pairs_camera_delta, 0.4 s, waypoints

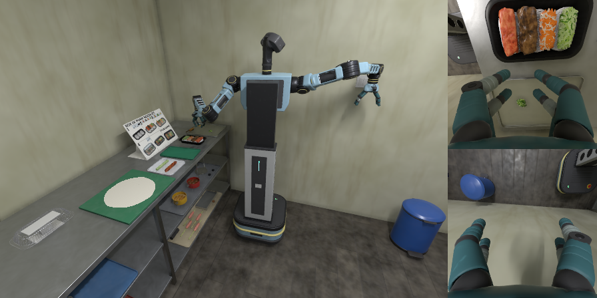R 981 -314 1488, 5 89 46, -95 -10 29, 112, tips 19 -66 131, 19 66 131, -19 66 131, -19 -66 131. L -205 -204 1856, 5 88 46, -89 -17 42, 36, tips 19 26 131, 19 -26 131, -19 -26 131, -19 26 131. Base. Camera 1576, -5 -89 -45

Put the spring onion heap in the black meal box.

R: position x=-3 y=-5 z=+6 rotation rx=-0.2 ry=+0.0 rz=+0.0 | L: position x=-2 y=+0 z=+7 rotation rx=-0.1 ry=-0.1 rz=+0.2 grip=-1 index index_x=+0 index_y=+0 index_z=+0 middle middle_x=+0 middle_y=+1 middle_z=+0 ring ring_x=+0 ring_y=+0 ring_z=+0 | base forward=+38 left=+28 turn_left=-4.8
